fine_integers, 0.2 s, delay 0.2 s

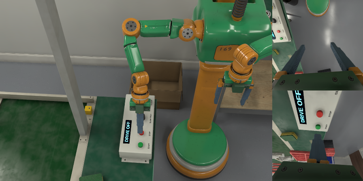R 367 -352 149, 48 2 -88, -1 100 2, 0. L 358 -35 370, 0 0 -100, 0 100 0, 80. Camera 1028 -288 1266, -61 -7 -79, -8 100 -2
36724,-35237,14911,-7,26404,276,0,35825,-3496,36967,19,-31403,-8,8000

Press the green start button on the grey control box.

38899,-35009,11346,-1,26402,270,0,35818,-3481,36970,18,-31414,8,8000
